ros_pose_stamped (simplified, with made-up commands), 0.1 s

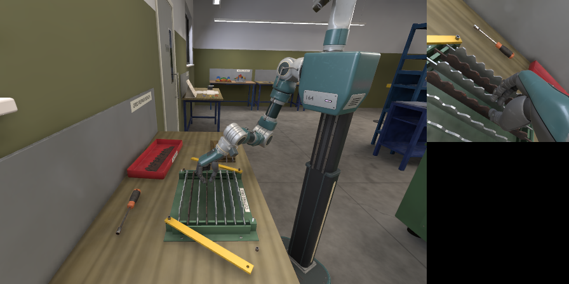R 507 -147 100, -1 -2 -100, 88 -48 0, 12, tips 15 34 124, 24 60 125, 6 61 125, -10 40 63, -22 40 58. Base. Camera 857 453 553, -49 -79 -38, -85 52 2
pose: {position: {x: 0.5070, y: -0.1471, z: 0.0999}, orientation: {x: 0.861, y: 0.508, z: -0.007, w: 0.007}}
gripper: {position: 0.0116}
thumb: {thumb_x: 0.0154, thumb_y: 0.0336, thumb_z: 0.1237}
index: {index_x: 0.0238, index_y: 0.0598, index_z: 0.1250}
middle: {middle_x: 0.0061, middle_y: 0.0605, middle_z: 0.1251}
ring: {ring_x: -0.0097, ring_y: 0.0399, ring_z: 0.0634}
little: {little_x: -0.0219, little_y: 0.0400, little_z: 0.0580}
base: {forward: 0.0000, left: 0.0000, turn_left: 0.000}

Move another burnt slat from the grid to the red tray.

pose: {position: {x: 0.5074, y: -0.1474, z: 0.0923}, orientation: {x: 0.861, y: 0.508, z: -0.006, w: 0.008}}
gripper: {position: 0.0124}
thumb: {thumb_x: 0.0154, thumb_y: 0.0333, thumb_z: 0.1238}
index: {index_x: 0.0240, index_y: 0.0602, index_z: 0.1250}
middle: {middle_x: 0.0061, middle_y: 0.0604, middle_z: 0.1251}
ring: {ring_x: -0.0097, ring_y: 0.0399, ring_z: 0.0647}
little: {little_x: -0.0216, little_y: 0.0396, little_z: 0.0593}
base: {forward: -0.0001, left: -0.0001, turn_left: 0.000}
